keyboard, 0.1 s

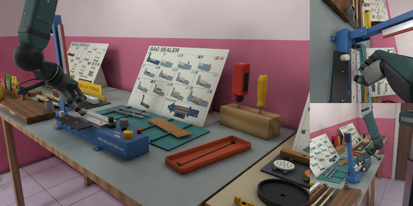R -237 249 841, 51 86 -1, 8 -4 100, 6, tips 16 29 125, 16 56 126, 6 44 67. Base. Camera 1138, 0 26 96, 100 1 0

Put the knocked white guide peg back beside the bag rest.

> f1 q2 l2 x6
